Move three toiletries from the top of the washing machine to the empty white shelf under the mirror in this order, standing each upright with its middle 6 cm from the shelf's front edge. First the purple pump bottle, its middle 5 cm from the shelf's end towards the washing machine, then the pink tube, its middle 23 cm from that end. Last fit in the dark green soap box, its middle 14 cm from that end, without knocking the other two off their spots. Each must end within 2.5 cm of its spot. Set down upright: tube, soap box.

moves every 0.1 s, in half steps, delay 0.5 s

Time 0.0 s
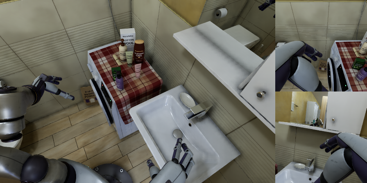C557 R526630275513575565580453538106t516488636i528615637m506616638r482616634 L426629339545583533568492428106t517512636i528385637m505384638r482384634

hold
R495506513501500503500t500506501i499494501m500494500r501494500
R489514532504500506500t500511501i499489501m500488500r501488500
R481522555507500509500t500511501i499488500m500488500r501488500
R473530571510500514500t500510500i499490500m500489500r501490500
R468536586511498517500t500509501i500497501m500498500r500496500
R466538590513498517500t500500499i500499500m500499500
R466540590515498518500t500502500m500499500r500498500
R466540590515498518500t500514500i499492500m500494500
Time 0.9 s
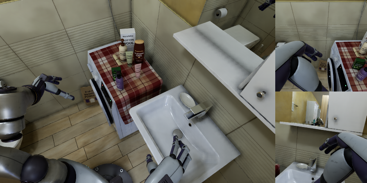C557 R524632280511574566581455537093t517497637i528606639m505607638r483607634 L426629339545583534568492428106t517512636i528385637m505384638r482384634

R466538590513498517500t500501500i500500499m500498500
R465538587513498517500t500503500i500498500m500498500
R467540588515498518500t500493500i500502500m500501500
R467540588517498519500t500495500i500501500
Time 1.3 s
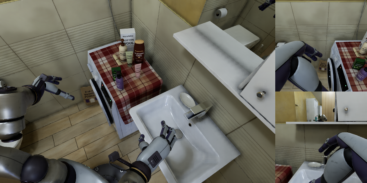C557 R517639299502569573586462534081t517504637i527600639m505601638r484601634 L426629339545583534569492428106t517512636i528385637m505384638r482384634

R467542588517496519500
R467542588515496518500
R467544588515496518500
R470544587517496519500
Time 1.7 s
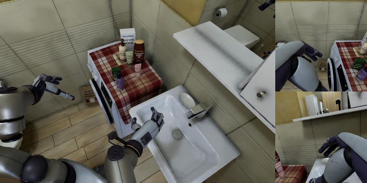C557 R510647316493562578589469533072t517509637i527598638m506598638r484599634 L426629339545583534569492428106t517512636i528385637m506384638r482384634

R470548587518496521500
R470548585519496519500
R470552587517494519500
R470554585517494519500
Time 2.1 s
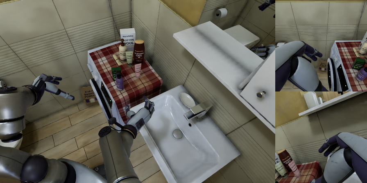C557 R502656336482551584592479533078t516504637i527598638m506598638r484599634 L426629339545583534569492428106t517512636i528385637m506384638r482384634

R471558583519494519500
R472560579519494517500
R477562572518496515500
R478560562514496514500
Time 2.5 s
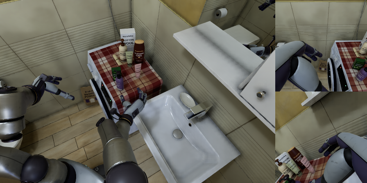C557 R493667358471536589593489535078t516504637i527599638m505598638r484599634 L426629339545583534569492428106t517512636i528385637m505384638r482384634

R484550545
R492538529505500504500
R497522516
R500508506
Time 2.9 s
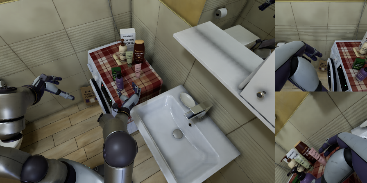C557 R486680375462520590592497539078t516504637i527599638m505598638r484599634 L426629339545583534569492428106t517512636i528385637m505384638r482384634

hold
hold
R497502501t500498500m500499500
R489516513t500503500i500495500m500495500r500495500
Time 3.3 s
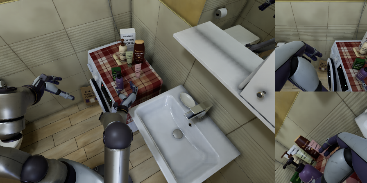C557 R482690384459512590591500541078t516504637i527599638m505598638r484599634 L426629339545583534569492428106t517512636i528385637m506384638r482384634

R477532528t500503500
R472540539m500497500
R472540543500498500500t500503500
R478532539
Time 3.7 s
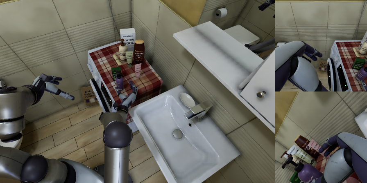C557 R482690385459512591591500541078t516504637i527599638m506598638r484599634 L426629339545583533568492428106t517512636i528385637m506384638r482384634

R486522529t500503500i500497500m500498500
R490510516t500500499i500499500m500500499
Rt500503500i500498500m500499500
Rt500500499i500501500m500501500
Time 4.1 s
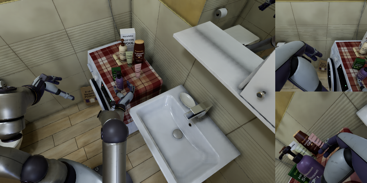C557 R477697391459512590591500541071t517507637i526594638m505594638r484594634 L426629339545583534569492428106t517512636i528385637m505384638r482384634

Rt499500500
Rt500502500i500497500m500497500r500497500
Rt500506500i500495500m500495500r500495500
Rt500505500m500495500r500495500
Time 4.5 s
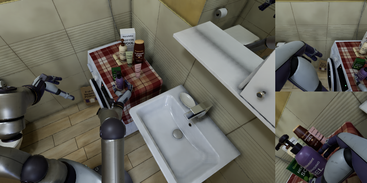C557 R474701396459512590591500542067t517509637i526592638m506593637r484594634 L426629339545583534568492428106t517512636i528385637m505384638r482384634

Rt500505500i500495500m500495500r500495500
Rt500504500i500495500m500495500r500495500
Rt500504500i500495500m500495500r500495500
Rt500504500i499495500m500495500r500495500
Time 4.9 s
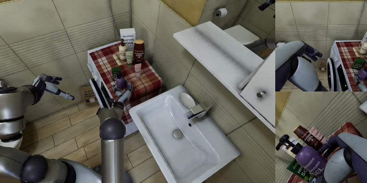C557 R474701396459512590591500542066t516510637i526592638m505593638r484593634 L426629339545583533568492428106t517512636i528385637m505384638r482384634

Rt500504500i500499500m500495500r500495500
Rt500499500i500499500m500499500r501494500
Rt500508499i500494499m500498499
Rt501518497i499489498m500496498r500497499
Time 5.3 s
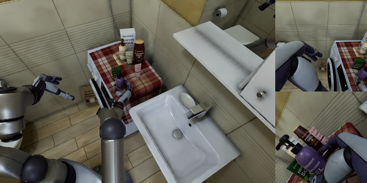C557 R474701396459512590591500542053t517517637i526585638m505586638r485587634 L426629339545583533568492428106t517512636i528385637m505384638r482384634

Rt502525495i499487497m500494498r500496499
hold
Rt502524494i499486497m500492498
hold
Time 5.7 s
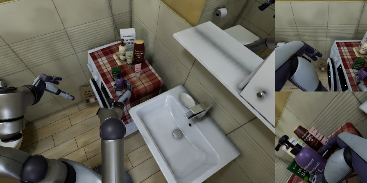C557 R474701396459512590591500542048t517518637i525582638m506582638r486580634 L426629339545583533568492428106t517512636i528385637m505384638r482384634

Rt501524495
hold
R502496501 Lt500498501i500503501m500503500r500503500
R504476499 Lt500492501i499508501m500508500r501508500
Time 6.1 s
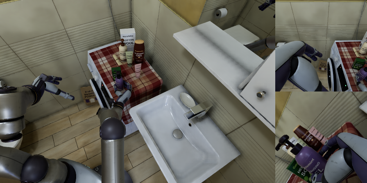C557 R474701396459512590591500542044t517520637i525581638m505581637r486580634 L426629339545583533568492428106t517512636i528385637m506384638r482384634

R511450500500496500500 Lt500489501i499511501m500512500r501512500
R523424500500488500500 Lt500487500i499511500m500512500r501512500
R539406497500484500500 Lt500489500i499509499m500512500r501512500
R549398494500480500500 Lt500489500i499509500m500512500r501512500
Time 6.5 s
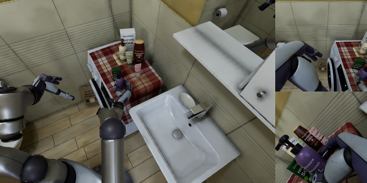C557 R474701396459512590591500542044t517520637i525581638m505581637r486580634 L426629339545583533568492428106t517512636i528385637m506385638r482384634

R552400491500478500500 Lt500494500i499510500m500505500r500505500
R556402490500478500500 Lt500495500i500504500m500505500r500505500
R557402488500478500500 L501502503i500503500
R560402487500482500500 L513508517500502500500t500497500m500502500
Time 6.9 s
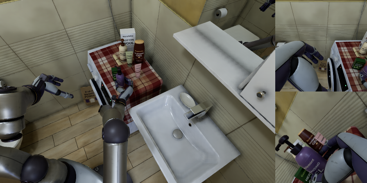C557 R478689396454512588588500547044t516520637i525581638m505581637r486580634 L426629339545583533568492427083t517498637i527399639m505398638r484398634

R560402487503484499500 L529514533502504501500t500490499i500506499m500503499
R558404486503486499500 L545522552502506501500t500498500i500501500m500501500
R558404486500490500500 L555528566503506499500t500502500
R558402486500492500500 L560532576504508499500i500498500
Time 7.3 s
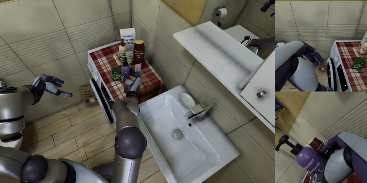C557 R488668394440512579580500560044t516520637i525581638m506581637r486580634 L426629339545583533568492427065t517489637i526408638m505408638r484407634

R558402486 L563534579504510499500
R556406486 L563534579505510498500
R554404485502502501500 L561534579505510498500
R554404485500506500500 L560534578505510498500
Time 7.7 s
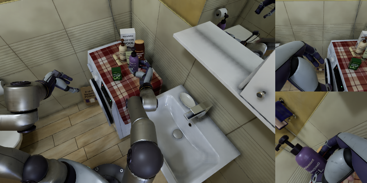C557 R500647391431512572572500569044t516520637i525581638m505581637r486580634 L433633347546583532566493425057t517484637i526411638m505410638r485409634

R554404485500510500500 L560536578505510498500
R558404486502516501500 L561538579505510498500
R559408489502522501500 L561538581506512496500
R562412492502528501500 L559540580506512496500
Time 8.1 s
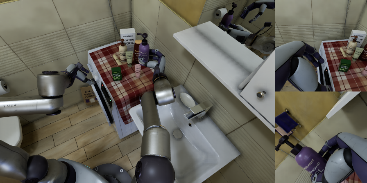C557 R513626388429513570570500571044t516520637i525581638m506581637r486580634 L447640365548582531560494420061t517487637i526410638m506410638r485409634

R565420497500534500500 L559542580506512496500
R563434503499536502500 L560542578506512496500
R558450510499538502500t503525495m500494499 L558544577504512495500
R557468514500538500500 L558548576506512494500
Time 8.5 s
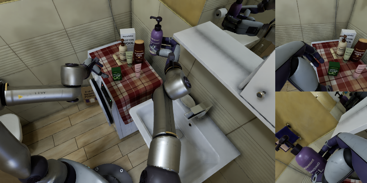C557 R525605386436513576577500564044t516520637i525581638m505581637r486580634 L460648382552581529553496416061t517487637i526410638m505410638r485409634

R558480516502540501500 L558552576506512494500
R560498523502538501500 L556554570506512496500
R560510529502538501500 L555560568506512496500
R560524536502534501500 L550562556504510495500
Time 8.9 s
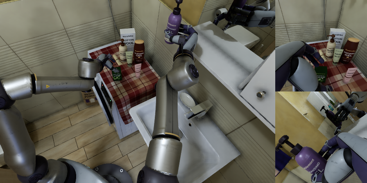C557 R538591386454513588589500546044t516520637i525581638m505581637r486580634 L472656397555579526546497411061t517487637i526410638m506410638r485409634

R554532538502528501500 L542560542504506495500
R543534534500518500500 L532550528
R526524524500508500500 L520536515
R511510510 L511516506501500498500
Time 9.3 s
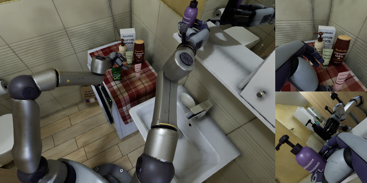C557 R554587390485513598599500515044t517520637i525581638m505581638r486580634 L486668414560576523536499407061t517487637i526410638m505410638r485409634

R502506505 L504508501
hold
L500500500
hold
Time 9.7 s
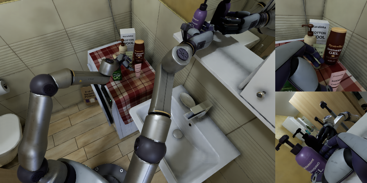C557 R565593397502513599600500498044t517520637i525581638m505581638r486580634 L494680422563575522533500405061t517487637i526410638m506410638r485409634

R495500502
R492502506
R492504506
R495506502
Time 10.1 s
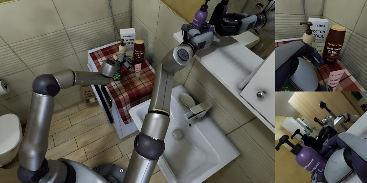C557 R566594398503513599600500497044t517520637i525581638m505581638r486580634 L495682423563574522533500405061t517487637i526410638m505410638r485409634

R498508499
R501508498
R501508498
R500510500
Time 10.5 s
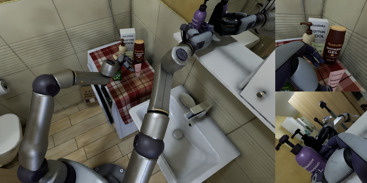C557 R565595399503513599600500497044t517520637i525581638m505581638r486580634 L495682423563574522533500405061t517487637i526410638m506410638r485409634

R500500500
hold
hold
hold
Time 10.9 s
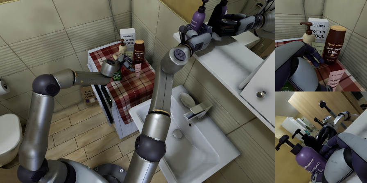C557 R565596399503512599600500497044t517520637i525581638m506581638r486580634 L495681423563574522533500405061t517487637i526410638m505410638r485409634

Rt501524494m500493498
hold
Rt501523495i499487498 Lt500499500i500501500m500501500
R502500501t500511498i500494499m500497499r500498500 L510510501t500495500i500505500m500505500r500505500
